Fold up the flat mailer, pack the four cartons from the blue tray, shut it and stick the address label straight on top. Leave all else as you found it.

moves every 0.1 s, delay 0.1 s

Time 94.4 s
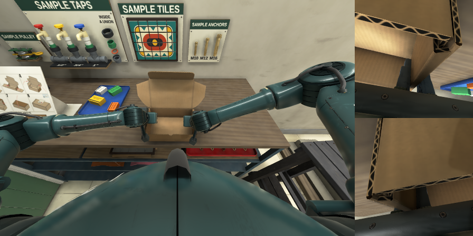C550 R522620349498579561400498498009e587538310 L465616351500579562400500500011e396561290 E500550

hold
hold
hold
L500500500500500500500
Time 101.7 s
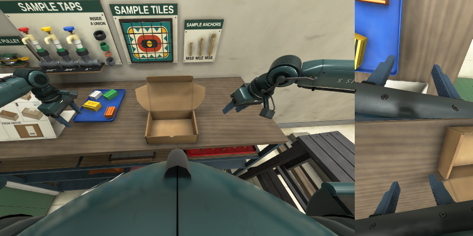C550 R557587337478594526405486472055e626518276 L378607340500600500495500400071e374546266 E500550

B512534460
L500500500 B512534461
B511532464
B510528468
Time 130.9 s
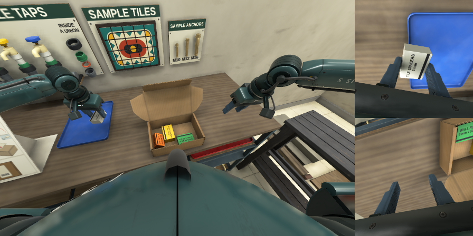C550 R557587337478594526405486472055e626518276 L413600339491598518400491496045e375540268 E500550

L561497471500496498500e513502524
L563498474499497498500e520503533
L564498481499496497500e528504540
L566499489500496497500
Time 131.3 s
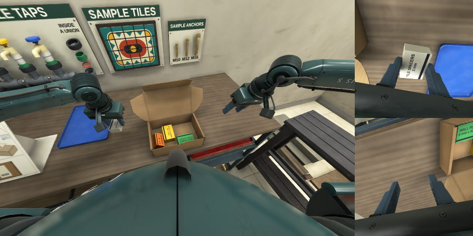C550 R557587337478594526405486472055e626518276 L439599327491598517401493490045e380541278 E500550

L566499499500495498500
L566500507500495498500
L565500514500495498500
L564500519501495497500e559504534
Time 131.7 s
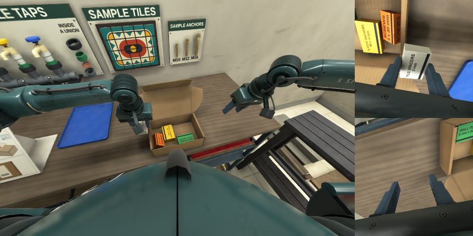C550 R557587337478594526405486472055e626518276 L467599326493598517401496483045e399545298 E500550

L564500521501495497500e559501528
L563503521501495498500
L557515519501496498500
L547528516501497498500
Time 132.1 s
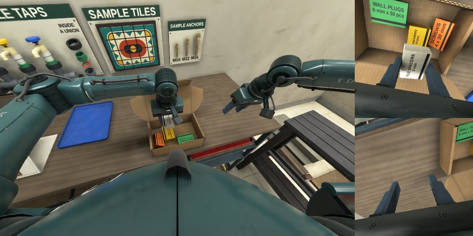C550 R557587337478594526405486472055e626518276 L494599334494598516403498476045e424546310 E500550

L527540510
L510544504
L500537501500500499500e501516496
L499526500500500499512e499510497
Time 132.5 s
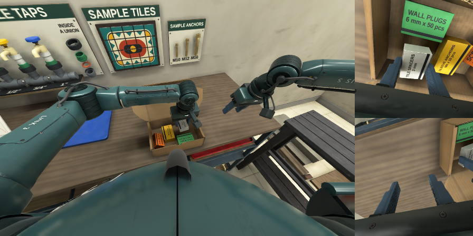C550 R557588337478594526405486472055e626518276 L507614339495598517404499473045e438554311 E500550

L499513500
hold
hold
L500500500
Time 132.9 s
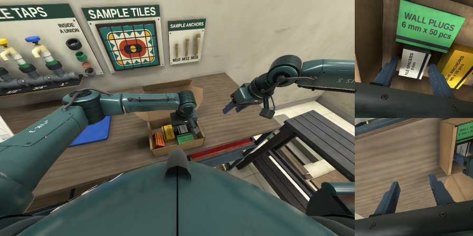C550 R557587337478594526405486472055e626518276 L507621339495598517404500473057e438557311 E500550

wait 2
R496499505491514505500 L500486500
R491499510482527510497 L499471500
R488498512478533512500 L496457499501502499500
R488498512477534512500 L490452495503504498497e482475503
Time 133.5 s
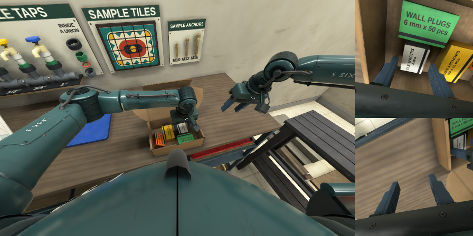C550 R556587339476595518403477493052e623518280 L507615339496598517404500473057e437555311 E500550

R488497512478534512500 L479454488507509495500
R487497513478534512496 L469462482510514493500
R486497513478533512500e489502513 L464470483512517491500
R486496514478533512500 L466473489514518490495
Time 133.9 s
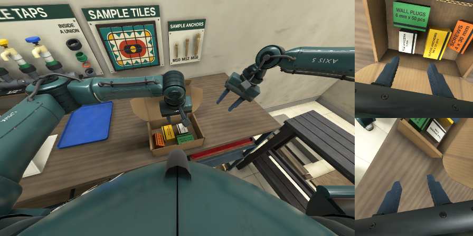C550 R550586345464593501419468548048e618519287 L499596334505596526401509485054e422546310 E500550

R488496514478534512500 L465475497514519490500
R488496515478534512497 L462475504514520490497
R487496515478534512500 L453477513514520490500
R487496516478533512500 L445480517514520490500
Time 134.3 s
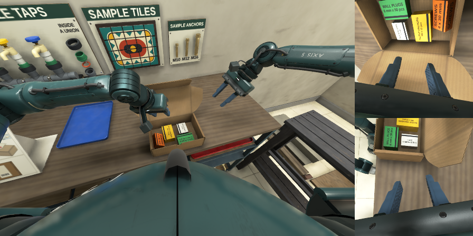C550 R545584351446584494459480589045e614521292 L484585332528587541404523516046e395543295 E500550

R487495517478533512500e497504503 L439487509514518491500
R487495517478534512497e498502502 L440495499512516492497
R488495517479534512500e500504501 L452501499510513493500
R490497516480531511500e501502499 L466505506508509495500
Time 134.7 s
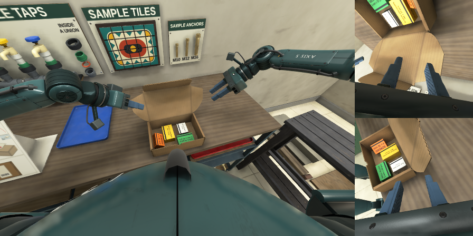C550 R539582358431572499508509599042e612523294 L460579335551573546416530546043e373540263 E500550

R494499511487520507500 L479507508505507497500
R498499504495508503500 L486506506504505498500
R500500500 L492504503
hold
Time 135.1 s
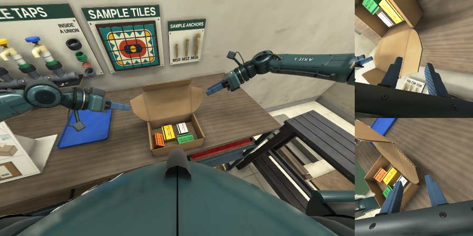C550 R536582362424565508535530589042e612524294 L449581337560565546424530557043e370539253 E500550

hold
hold
R492506501 L507506505
R485513502 L514513511500501500497
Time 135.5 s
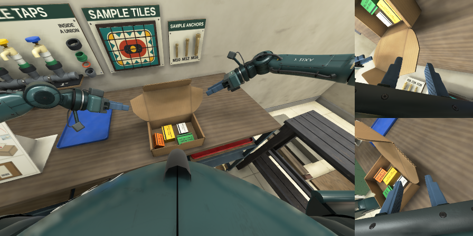C550 R536582362424565508535530589042e612524294 L448582338560565547424530558043e370539253 E500550

R481517503 L517517515
R482516503 L516516515
R485513502 L513513512
R488510501500501500484 L510510509500500500486
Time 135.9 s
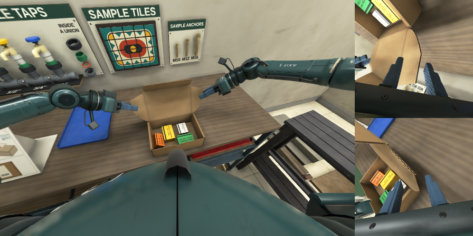C550 R528588363424565508534530589042e608527298 L455588344561565546424530558040e372543261 E500550

R494505499 L506505503
R499500496500500500475 L503500497500500500481
R503497493 L502497493
R502496492 L502497493
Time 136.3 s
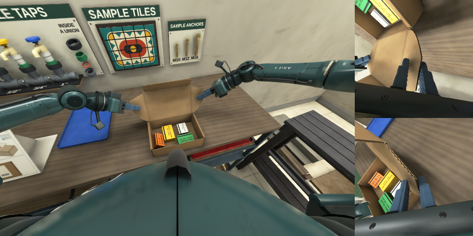C550 R526590362424565508535530589016e607528299 L457590344561565546425530558016e374545265 E500550

R501498495e506505496 L501498496500500500496
Re506512496
Re506517496
Re506520497 L500500500500500500496
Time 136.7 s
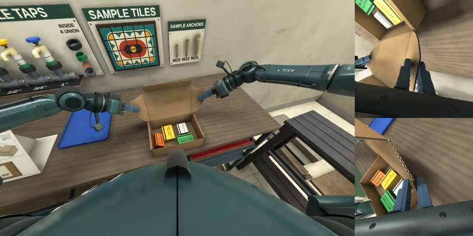C550 R527589360424565508535530589013e610530297 L458589343561565545425530559013e373544263 E500550

R500500500e505521496 L500500500500500500509e500496501
Re504522495
R500500501e502515497
Re501509498
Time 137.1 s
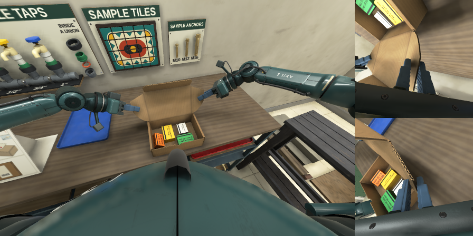C550 R527590360424564508535530589013e612539296 L458590342561565545425530559013e373544264 E500550

hold
hold
R498497492501507497493 L506497493499493503493
R497494484501514494493 L512495487498486506493
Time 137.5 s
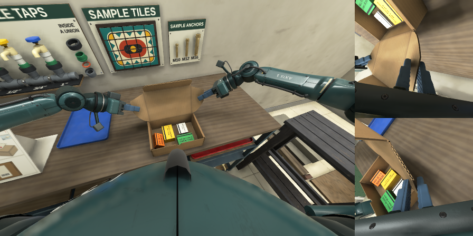C550 R527589360424565509536530589013e612541295 L458589342561565546424530558013e373543264 E500550

R494494482502519492494 L514495488498481507495
R494497490502521492500e502459496 L510497494498479507500
R494498494502521493500 L508498498499479507500
R494499495501519493500e488461505 L507498499499481507500
